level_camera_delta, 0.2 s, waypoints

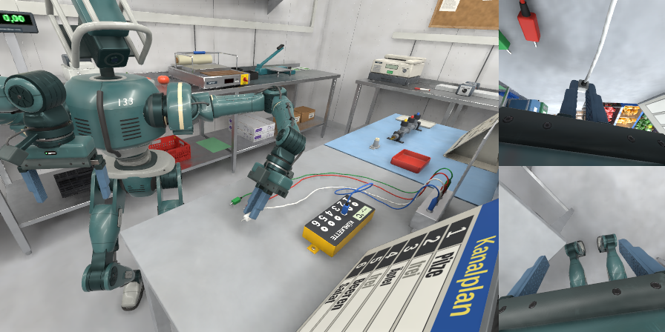R -346 321 415, 0 100 0, -98 0 -19, 110. L 29 410 488, -44 79 -44, 58 -12 -80, 14. Base. Camera 465, 3 49 87, 100 -6 0

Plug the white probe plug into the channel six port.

R500500500 L514485500499512484486 B500500500
